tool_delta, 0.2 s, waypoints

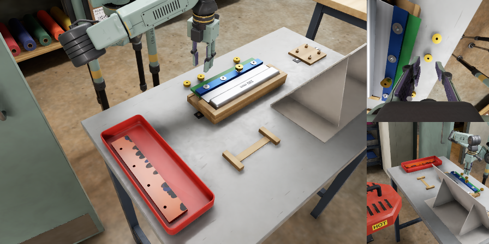R 54 533 775, 1 100 0, -85 1 53, 36. Base. Camera 603, -1 73 69, 100 1 0

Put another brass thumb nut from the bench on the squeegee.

R500500507500500486500 B500500500
